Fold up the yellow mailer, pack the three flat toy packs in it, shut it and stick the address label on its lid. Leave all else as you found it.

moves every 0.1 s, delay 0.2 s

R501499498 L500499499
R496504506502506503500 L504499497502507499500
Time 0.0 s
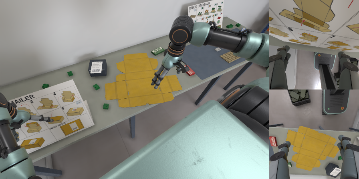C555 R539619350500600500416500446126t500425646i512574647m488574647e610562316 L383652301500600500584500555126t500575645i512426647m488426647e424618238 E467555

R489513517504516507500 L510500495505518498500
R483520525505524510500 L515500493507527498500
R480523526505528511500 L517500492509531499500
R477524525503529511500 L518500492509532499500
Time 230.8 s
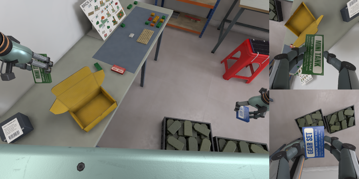C560 R636666310499600498596500471051t500466645i512533646m488533646e627592234 L414594323493596528402499480047t500533645i512471646m488466646e366573257 E502560

R447501502500471504500 L510509490498471488500
R447501501501471503500 L511513493497470488500
R449501501502472503500 L513517497497471488500
R448501501503471503500 L515522499497471487500
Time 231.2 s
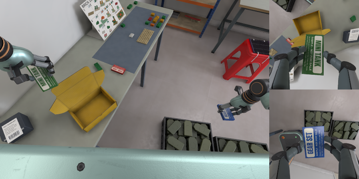C560 R617666311496600497600504507051t500466645i512533646m488533646e619603234 L418597319498597524416511446047t500533645i512471646m488466646e367574257 E502560

R448501501503471503500 L518526500498472487500
R449501500504471503500 L520529500498472487500
R450501499505471502500 L523531499498472487500
R452501499506471502500 L524533499498472487500
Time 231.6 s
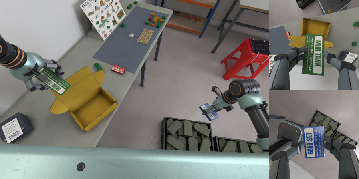C560 R595667312493600499588507547051t500466645i512533646m488533646e604616234 L425607319507598521448521417047t500533645i512471646m488466646e374590256 E502560

R454502498507471502500 L524533497498472488500
R457502498507473501500 L523534495497471489500
R473501497505483500500 L520533492495471490500
L518532491495471491500
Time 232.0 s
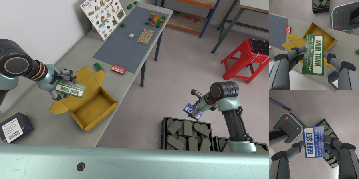C560 R575668312490599504561503579051t500466645i512533646m488533646e584625231 L435621319516596522490524403047t500533645i512471646m488466646e389609250 E502560

L515532493495471492500
L513533498495471491500
R501499500 L507539508497472491500
L500545517499473491500
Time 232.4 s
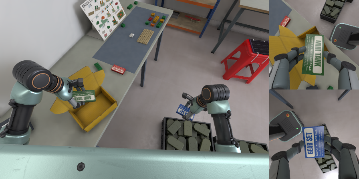C560 R570668312490599506553500585051t500466645i512533646m488533646e581626231 L442635317519596522533515407047t500533645i512471646m488466646e405621240 E502560

L494548518499476492500
L490549514498477494500
L486550509497479495500
L486549505497482497500
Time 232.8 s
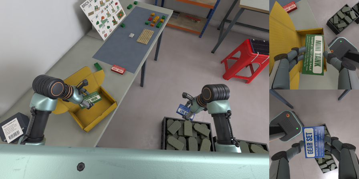C560 R570668312490599506553500585051t500466645i512533646m488533646e581626231 L441657324522594527570504429047t500533645i512471646m488466646e412624233 E502560

L490550501498489499500
L496550499
L499550499
L500545499501500500500
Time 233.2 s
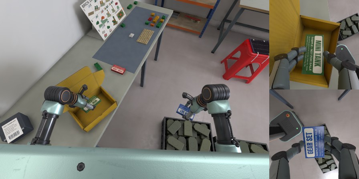C560 R570668312490599506553500585051t500466645i512533646m488533646e581626231 L437676325520594527581499442047t500533645i512471646m488466646e417625230 E502560

L500531499
L500518499
L500508500
L500505500
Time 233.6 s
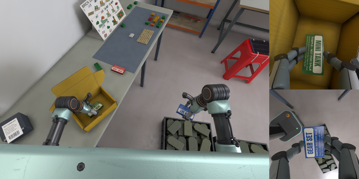C560 R570668312490599506553500585051t500466645i512533646m488533646e581626231 L437692325520594528581500442048t500533645i512471646m488466646e421626230 E502560

hold
hold
hold
hold
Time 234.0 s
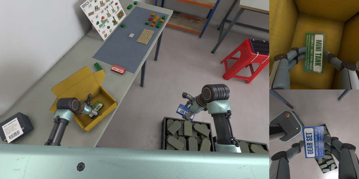C560 R570668312490599506553500585051t500466645i512533646m488533646e581626231 L437694326520594529581501442048t500534645i512471645m488467646e421626231 E502560

L500500500500500500500
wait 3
L500499499500500500500
hold
hold
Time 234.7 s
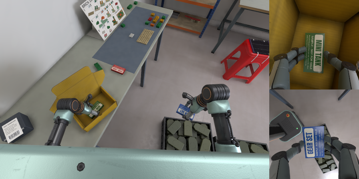C560 R570668312490599506553500585051t500466645i512533646m488533646e581626231 L437693325520594529581501442048t500534645i512471645m488467646e421626230 E502560

hold
L500499499500500500500
Rt500510499m500490498
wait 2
Lt500490498i500505499m500508498
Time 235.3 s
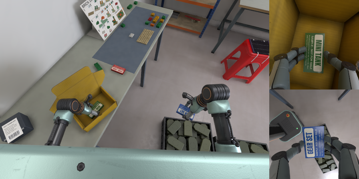C560 R570668312490599506553500585051t500465646i512533646m488533646e581626231 L437693325519594530581501442048t500534645i512471645m488467646e421626229 E502560

Lt500496500i500502500m500503500
Lt500501500i500499500m500499500
Lt500502500i500498500m500498500
Lt500503500i500496500m500497500
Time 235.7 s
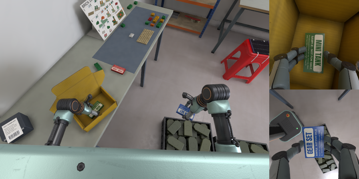C560 R570668312490599506553500585051t500465646i512533646m488533646e581626231 L437693325519594529581501442049t500535646i512471645m488465647e421626229 E502560

Lt500504500i500495500m500497500
Lt500504500i500492501m500497500
Lm500499500
Lt500501500m500499500
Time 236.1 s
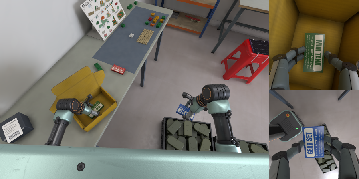C560 R570668312490599506553500585051t500465646i512533646m488533646e581626231 L437693325519594529581501442056t500538646i512467645m488463647e421626229 E502560

hold
hold
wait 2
L500492500499500500500
L500483500498500500500
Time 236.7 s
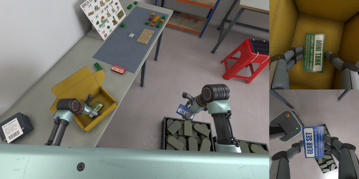C560 R570668312490599506553500585051t500465646i512533646m488533646e581626231 L437693325519594529581501442061t500540646i512462646m488462646e421626229 E502560

L499470500
L500460498
L503453495
L508452492500501499500
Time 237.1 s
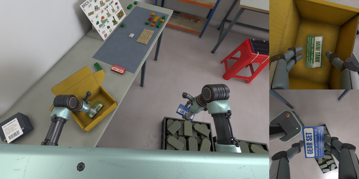C560 R570668312490599506553500585051t500465646i512533646m488533646e581626231 L437682325519594528581500442061t500540646i512462646m488462646e418625230 E502560

L521459484500505496500
L534471476500509492500
L541476471500511490500
L542476469501512489500
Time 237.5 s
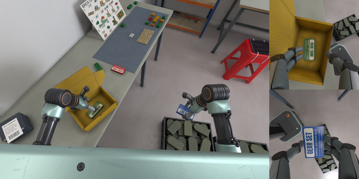C560 R570668312490599506553500585051t500465646i512533646m488533646e581626231 L448664317528592526576495435061t500540646i512462646m488462646e417624226 E502560

L540476469501513489500
L536476470502513489500
L524483479502509492500
L509494492
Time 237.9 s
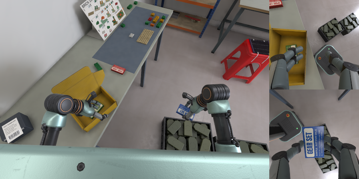C560 R570668312490599506553500585051t500465646i512533646m488533646e581626231 L462655307544587522564487424061t500540646i512462646m488462646e424624218 E502560

L502499499
hold
hold
B500500504
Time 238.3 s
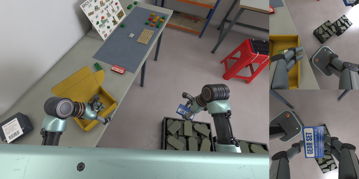C560 R570668312490599506553500585051t500465646i512533646m488533646e581626231 L465654305547585521561486422061t500540646i512462646m488462646e426624216 E502560

B500500511
B500500521
L499499499 B501500530
B501500539
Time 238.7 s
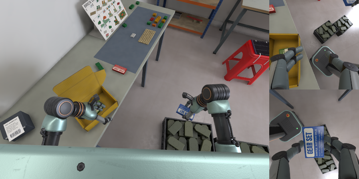C560 R570668312489599506553500585051t500465646i512533646m488533646e581626230 L465654305547586521561486422061t500540646i512462646m488462646e425624217 E502560

B501500547
B500500555
B501500561
B501499567
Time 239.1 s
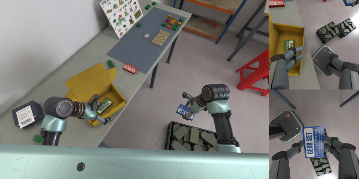C560 R570668312490599506553500585051t500465646i512533646m488533646e581626229 L465654305547586521561486422061t500540646i512462646m488462646e425624218 E502560

B501499574
B501500578
B501500582
R499499499 B501500584
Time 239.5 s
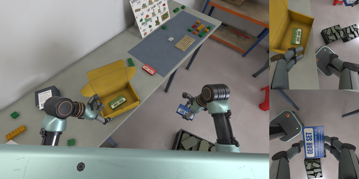C560 R570668312489599506553500585051t500465646i512533646m488533646e581626228 L465654305547586521561486422061t500540646i512462646m488462646e425624219 E502560

B501500584
B501500585
B501500586
B501499585
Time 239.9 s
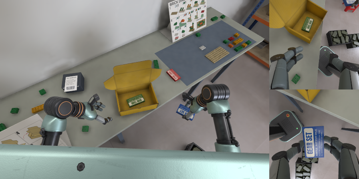C560 R570668312490599506553500585051t500465646i512533646m488533646e581626228 L465654305547585521561486422061t500540646i512462646m488462646e425624219 E502560

B502499581
B501500577
B501500572
B501500567
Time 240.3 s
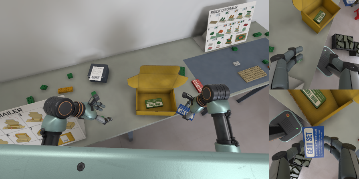C560 R570668312490599506553500585051t500465646i512533646m488533646e581626231 L465654305547585521561486422061t500540646i512462646m488462646e425624216 E502560

B501500562
B501500554
B501500548
B501500539
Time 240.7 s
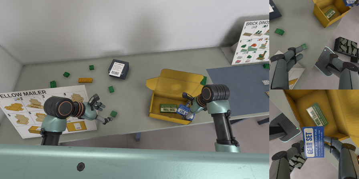C560 R570668312490599506553500585051t500465646i512533646m488533646e581626230 L465654305547585521561486422061t500540646i512462646m488462646e425624217 E502560

B500500531
B500500522
B500500513
hold
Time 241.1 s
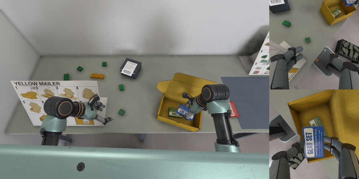C560 R570668312490599506553500585051t500465646i512533646m488533646e581626231 L465654305547585521561486422061t500540646i512462646m488462646e425624216 E502560

hold
hold
hold
hold
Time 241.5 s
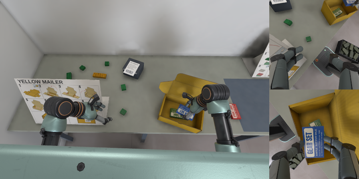C560 R570668312490599506553500585051t500465646i512533646m488533646e581626231 L465654305547586521561486422061t500540646i512462646m488462646e425624216 E502560

R499512507500499500500
R499526515500498500500
R499537516
R500540512
R500535506
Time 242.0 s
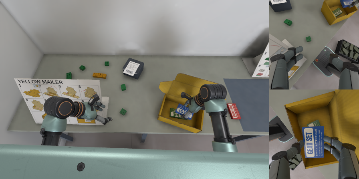C560 R570675316489599506551501586051t500465646i512533646m488533646e577627235 L465654305547586521561486422061t500540646i512462646m488462646e425624216 E502560

R500525502
R499516499
R499509499
R500503499
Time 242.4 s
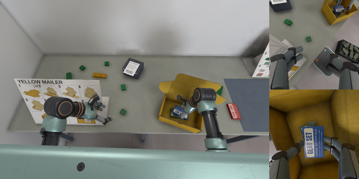C560 R570690319489599506551501586051t500465646i512533646m488533646e574628236 L465654305547585521561486422061t500540646i512462646m488462646e425624216 E502560

hold
hold
R500499499
Rt500509499i500494499m500494499
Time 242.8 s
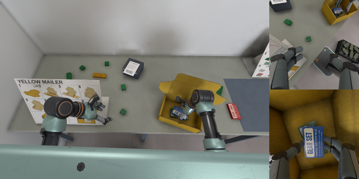C560 R570691319489599506551500586052t500464646i512533646m488533646e573628236 L465654305547586521561486422061t500540646i512462646m488462646e425624216 E502560

Rt500503500i500498500m500498500
Rt500499500i500501500m500501500
Rt500498500i500502500m500502500
Rt500497500i500503500m500503500
Rt500496500i500504500m500504500
Rt500495499i500506500m500506500
hold
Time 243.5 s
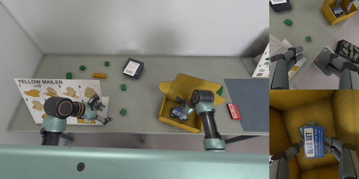C560 R570691319489599506551500586059t500461646i512537646m488537646e573628236 L465654305547586521561486422061t500540646i512462646m488462646e425624216 E502560

hold
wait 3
R500498499
R500490498
R499479497
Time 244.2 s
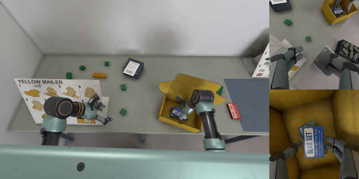C560 R570691319489599506551500586066t500457645i512541646m488541646e573628236 L465654305547586521561486422061t500540646i512462646m488462646e425624216 E502560

R498467495
R498459492
R503456485
R510460479500501500500
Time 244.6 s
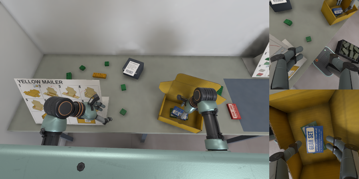C560 R569679317489599506551500586066t500457645i512541646m488541646e576628234 L465654305547586521561486422061t500540646i512462646m488462646e425624216 E502560

R520476470499505500500
R529493464497509501500
R538502466496513501500
R542503473497515501500
